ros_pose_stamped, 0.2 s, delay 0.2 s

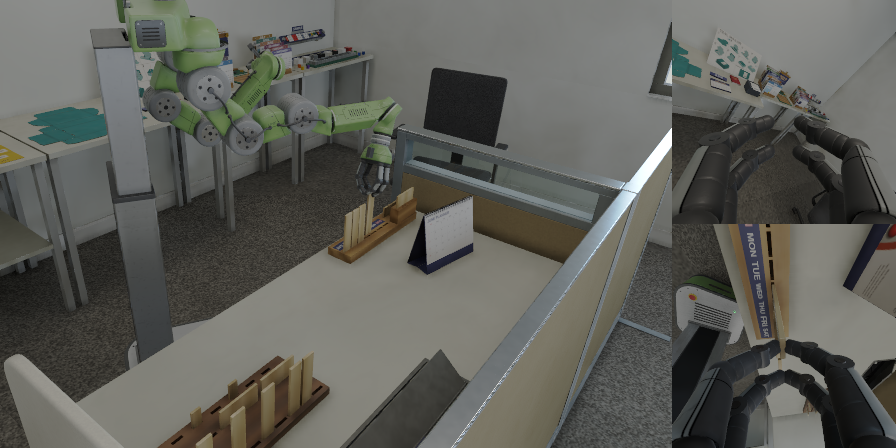R 567 -211 197, -32 -28 -91, 49 -87 10, 0, tips 19 -9 146, 18 7 146, -18 5 145, -18 -5 145. L 423 483 450, 11 98 -15, 82 0 58, 20, tips 19 18 147, 18 -18 147, -18 -18 147, -18 18 147. Base. Camera -163 -1591 939, 36 80 -48, 92 -39 4
right_pose: {position: {x: 0.5674, y: -0.2112, z: 0.1972}, orientation: {x: 0.947, y: 0.238, z: -0.193, w: 0.101}}
right_gripper: {position: 0.0001}
right_thumb: {thumb_x: 0.0186, thumb_y: -0.0092, thumb_z: 0.1459}
right_index: {index_x: 0.0184, index_y: 0.0069, index_z: 0.1462}
right_middle: {middle_x: -0.0184, middle_y: 0.0054, middle_z: 0.1451}
right_ring: {ring_x: -0.0184, ring_y: -0.0048, ring_z: 0.1453}
left_pose: {position: {x: 0.4230, y: 0.4831, z: 0.4502}, orientation: {x: -0.382, y: -0.655, z: -0.596, w: 0.265}}
left_gripper: {position: 0.0199}
left_thumb: {thumb_x: 0.0186, thumb_y: 0.0177, thumb_z: 0.1466}
left_index: {index_x: 0.0184, index_y: -0.0182, index_z: 0.1466}
left_middle: {middle_x: -0.0184, middle_y: -0.0180, middle_z: 0.1469}
left_ring: {ring_x: -0.0184, ring_y: 0.0180, ring_z: 0.1471}
base: {forward: 0.0000, left: 0.0000, turn_left: 0.000}

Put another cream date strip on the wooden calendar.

right_pose: {position: {x: 0.5643, y: -0.2071, z: 0.1922}, orientation: {x: 0.947, y: 0.238, z: -0.190, w: 0.099}}
right_gripper: {position: 0.0000}
right_thumb: {thumb_x: 0.0185, thumb_y: 0.0082, thumb_z: 0.1373}
right_index: {index_x: 0.0184, index_y: -0.0179, index_z: 0.1325}
right_middle: {middle_x: -0.0184, middle_y: -0.0173, middle_z: 0.1321}
right_ring: {ring_x: -0.0184, ring_y: 0.0179, ring_z: 0.1322}
left_pose: {position: {x: 0.4222, y: 0.4823, z: 0.4508}, orientation: {x: -0.382, y: -0.655, z: -0.596, w: 0.265}}
left_gripper: {position: 0.0198}
left_index: {index_x: 0.0184, index_y: -0.0184, index_z: 0.1464}
left_middle: {middle_x: -0.0184, middle_y: -0.0185, middle_z: 0.1473}
left_ring: {ring_x: -0.0184, ring_y: 0.0186, ring_z: 0.1475}
base: {forward: -0.0002, left: -0.0001, turn_left: 0.000}
